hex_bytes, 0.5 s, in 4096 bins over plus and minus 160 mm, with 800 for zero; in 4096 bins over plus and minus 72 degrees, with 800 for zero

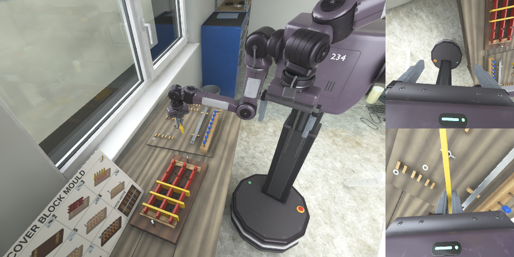R -115 745 881, 0 100 0, 93 0 38, 8. L 229 375 425, 0 100 0, -80 0 60, 110. Base. Camera 854, -4 66 75, 100 5 0

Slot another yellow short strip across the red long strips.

26B63177D7FC807630FFF800800800800800800000800800800
